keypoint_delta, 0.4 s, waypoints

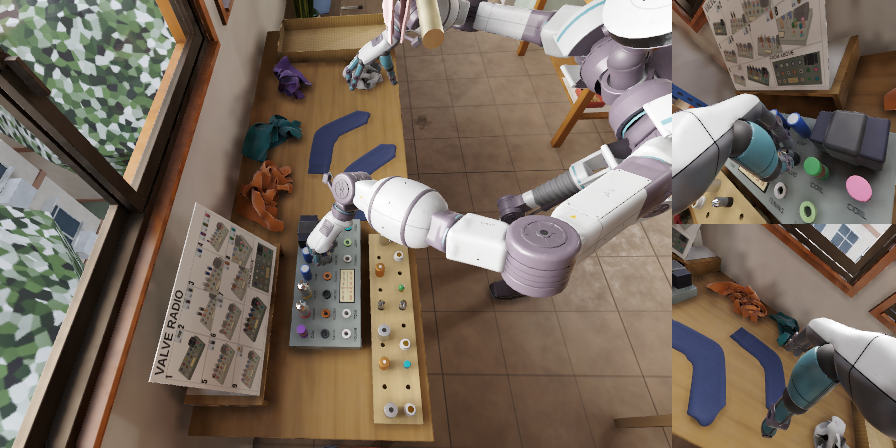R 65 816 1033, 0 100 0, -100 0 -4, 119, tips 21 -14 152, 30 130 154, 6 130 155. L -98 970 476, 3 100 1, 68 -3 73, 8, tips 21 -42 152, 34 -71 154, 8 -71 155. Base. Camera 1867, -6 86 51, 100 7 0

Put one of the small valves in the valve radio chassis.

R501500500 L500500500503501503497501497t500501500i500499500m500499500 B500500500
